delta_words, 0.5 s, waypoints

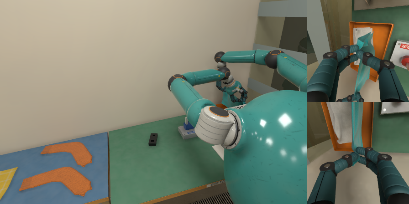R 436 543 1152, 20 98 6, -95 21 -22, 0, tips 0 -7 142, 12 4 145, -12 6 144. L 479 541 977, 57 81 13, -79 59 -18, 0, tips 0 5 142, 12 -6 146, -12 -5 145. Base. Camera 1535, -5 46 89, 99 10 0

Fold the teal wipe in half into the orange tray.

R right 1 down 1t500517491i500485491m500486493 L right 1 down 1 tipaway 0t500483490i500517491m500516492 B500500500
